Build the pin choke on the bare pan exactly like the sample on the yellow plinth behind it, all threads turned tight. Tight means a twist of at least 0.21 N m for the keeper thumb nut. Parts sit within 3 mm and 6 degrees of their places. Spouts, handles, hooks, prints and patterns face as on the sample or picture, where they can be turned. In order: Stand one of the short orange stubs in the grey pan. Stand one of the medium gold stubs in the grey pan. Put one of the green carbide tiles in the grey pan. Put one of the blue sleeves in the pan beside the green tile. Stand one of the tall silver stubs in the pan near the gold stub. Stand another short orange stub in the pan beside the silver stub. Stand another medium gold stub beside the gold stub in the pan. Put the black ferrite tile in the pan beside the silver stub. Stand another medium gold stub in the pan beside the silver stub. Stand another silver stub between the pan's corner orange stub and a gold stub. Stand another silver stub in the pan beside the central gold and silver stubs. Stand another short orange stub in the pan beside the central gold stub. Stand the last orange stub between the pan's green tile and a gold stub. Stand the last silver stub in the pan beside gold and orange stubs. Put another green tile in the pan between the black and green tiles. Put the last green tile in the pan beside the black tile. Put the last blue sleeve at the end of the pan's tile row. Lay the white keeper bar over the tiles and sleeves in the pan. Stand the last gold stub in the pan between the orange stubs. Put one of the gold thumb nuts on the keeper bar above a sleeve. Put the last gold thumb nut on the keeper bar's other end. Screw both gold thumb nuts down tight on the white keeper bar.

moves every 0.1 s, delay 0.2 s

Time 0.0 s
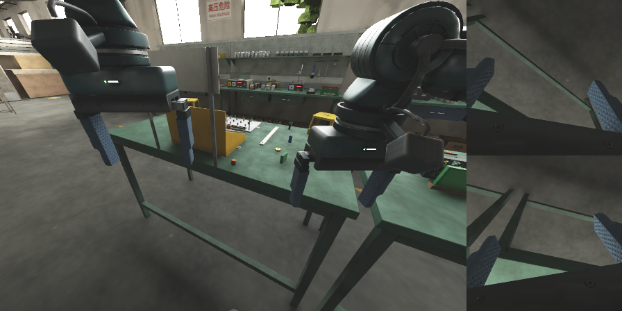C530 R544551299500600500400500500110e614510276 L469534304500600500400500500110e402492273 E500530

hold
R498497505499502500500 L494502500
R494494514498505500500 L484504501
R489497526497512500500 L472507502
R484505537494521500460 L462510503
R481512543492528502460e475499523 L457512503e470522484
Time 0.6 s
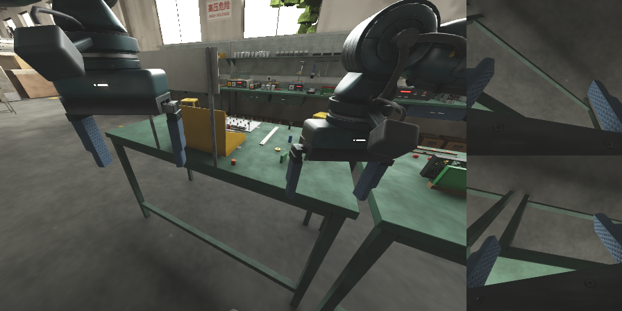C530 R540550307499600496401500514106e610509280 L460536304500600500400500500110e397496271 E500530

R480516545492532503460e475502523 L454513504e470523482
R480516544492533504460e476506522 L453512503e472526482
R479516544492534506461e478509520 L453512503e474527482
R479516544493535507500e480511518 L454512503e478527482
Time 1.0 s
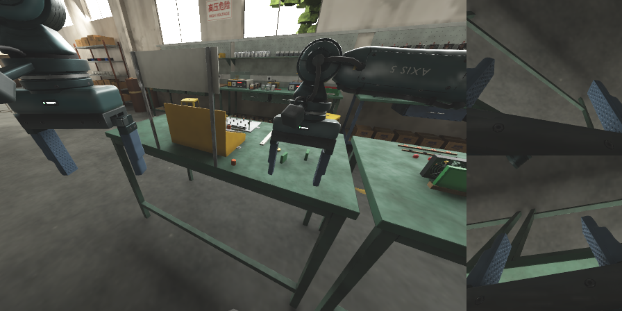C530 R532556324491599486415500553075e599510290 L442541305501600500400501500110e384507263 E500530

R479515543494535508500e483511516 L458511503e482525484
R479514543495535509500 L465509503e486520486
R480514544497535509500 L474506502
R480514545498535510500 L485503501
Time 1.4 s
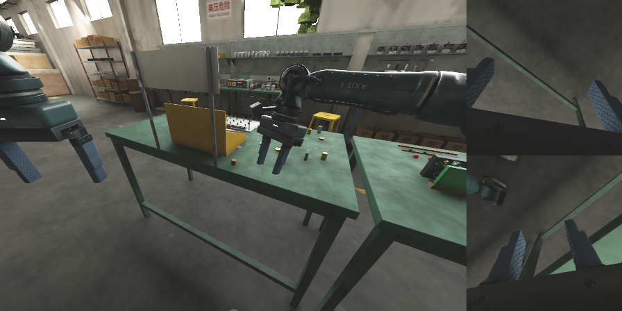C530 R523562343472595485454501589045e591515298 L424547306501600499400501500110e376518256 E500530

R480514546499535511500
R480515547500535511500
R480514549502535511500
R480514550504534511500 L500500500
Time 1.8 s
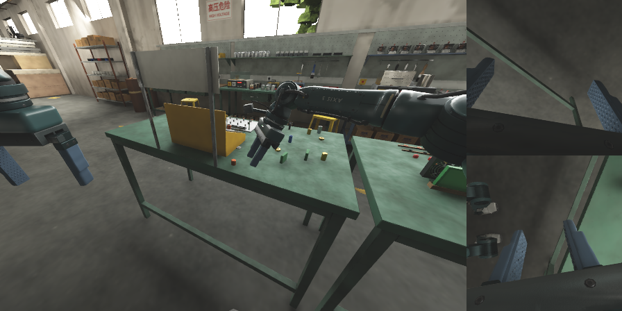C530 R514569363454589502505501600045e585521303 L420547307500600499400500500110e374520255 E500530

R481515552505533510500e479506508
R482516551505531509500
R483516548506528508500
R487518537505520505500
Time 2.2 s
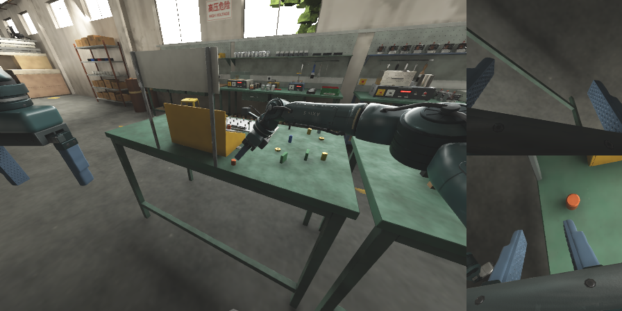C530 R506576386449581531552500585045e576525307 L420547307500600499400500500110e374520255 E500530

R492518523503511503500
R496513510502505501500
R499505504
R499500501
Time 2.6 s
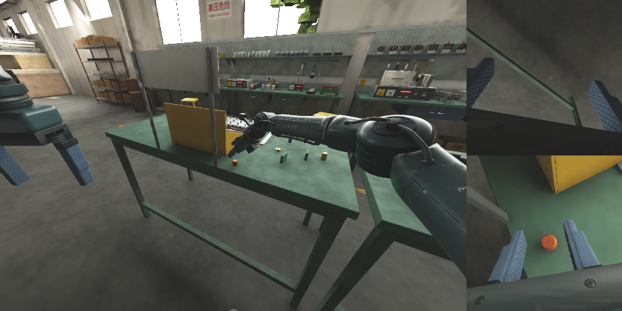C530 R502583397453577544568500573045e567531309 L420547307500600499400500500110e374520255 E500530

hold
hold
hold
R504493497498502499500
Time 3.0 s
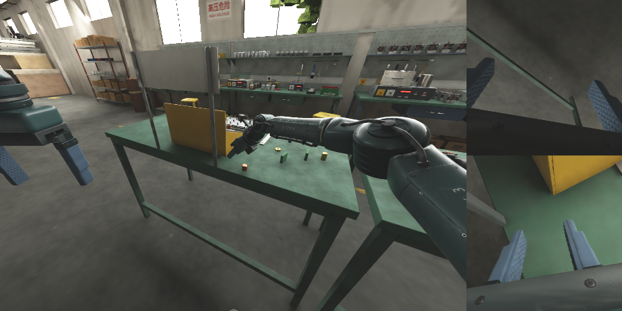C530 R502583397453577544568500573045e567531309 L420547307500600499400500500110e374520255 E500530

R508487494496504497500
R512488490494506494500
R514494487492508492500
R515498487490510492500
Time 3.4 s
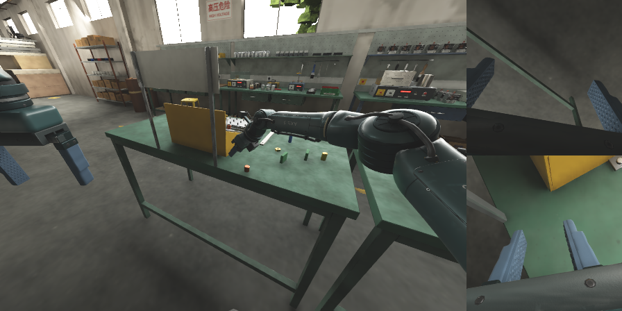C530 R505579394459581542572500569045e567526308 L420547307500600499400500500110e374520255 E500530

R516500486489510492500
R516503485489510492500
R516506485490509493500
R512511489493506495500
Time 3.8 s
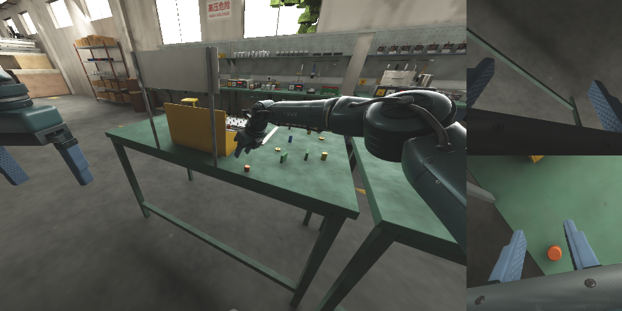C530 R512579388476591534582501557045e565520307 L420547307500600499400500500110e374520255 E500530

R507514493
R503510496
hold
hold
